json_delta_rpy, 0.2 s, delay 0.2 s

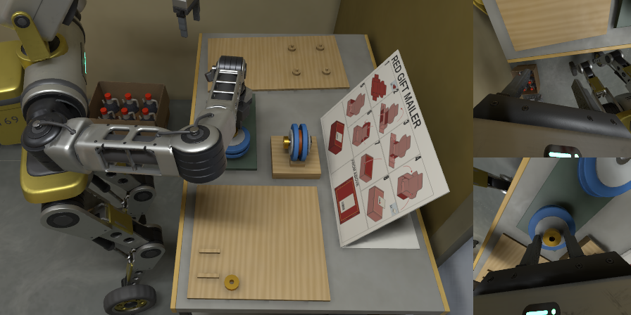R 431 -99 94, 0 0 -100, 79 61 0, 44. L 400 322 141, 0 0 -100, -58 -82 0, 83. Base. Camera 269 -777 909, 15 58 -80, 97 -25 0

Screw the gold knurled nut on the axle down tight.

{"right": {"position": {"x": 0.1, "y": 0.1, "z": 0.5}, "rotation": {"roll": 0.0, "pitch": 0.0, "yaw": 23.8}}}
